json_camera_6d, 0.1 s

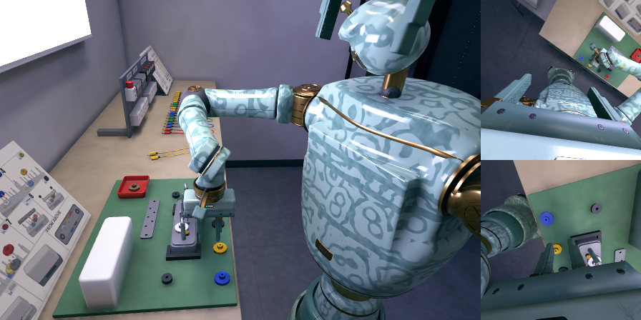R -74 181 723, -5 88 48, -99 0 -11, 28. L 140 -148 356, -19 89 40, -44 -45 78, 110. Base. Camera 631, 4 -88 -48
{"right": {"position": [-0.074, 0.181, 0.723], "rotation": [0.099, 0.484, -0.870, -0.994, 0.004, -0.111], "gripper": 0.028}, "left": {"position": [0.140, -0.148, 0.356], "rotation": [-0.876, 0.029, -0.482, -0.443, -0.447, 0.777], "gripper": 0.110}, "base": [0.000, 0.000, 0.000]}

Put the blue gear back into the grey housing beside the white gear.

{"right": {"position": [-0.053, 0.229, 0.720], "rotation": [0.100, 0.479, -0.872, -0.994, 0.006, -0.110], "gripper": 0.028}, "left": {"position": [0.140, -0.148, 0.356], "rotation": [-0.876, 0.029, -0.482, -0.442, -0.448, 0.777], "gripper": 0.110}, "base": [0.000, 0.000, 0.000]}
